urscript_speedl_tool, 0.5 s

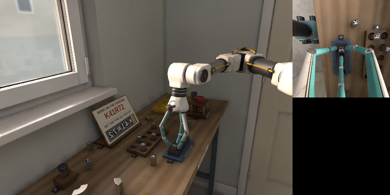R 102 443 699, -7 99 -11, -47 6 88, 34, tips 0 -23 200, 20 11 199, -20 12 199. Base. Camera 499, -1 32 95, 100 4 0

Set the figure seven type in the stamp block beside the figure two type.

speedl(in_tool([0.171, 0.051, -0.015, 0.00, -0.06, -0.70]), a=5)
rq_move(205)
set_thumb([0.000, 0.000, 0.000])
set_index([0.000, 0.000, 0.000])
set_middle([0.000, 0.000, 0.000])
set_base([0.000, 0.000, 0.000])
